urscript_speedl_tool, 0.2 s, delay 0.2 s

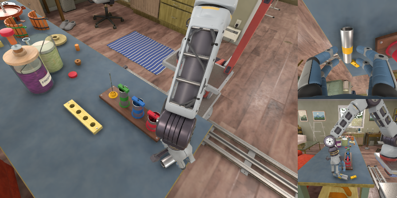R 139 568 224, 22 97 14, -54 0 84, 46, tips 19 -31 147, 18 31 147, -18 31 147, -18 -31 147. Camera 623, 5 77 64, 100 -6 0

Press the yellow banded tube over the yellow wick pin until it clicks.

speedl(in_tool([0.014, 0.000, 0.048, 0.00, 0.00, 0.00]), a=5)
rq_move(162)
set_thumb([0.000, 0.000, 0.000])
set_index([0.000, 0.000, 0.000])
set_middle([0.000, 0.000, 0.000])
set_ring([0.000, 0.000, 0.000])
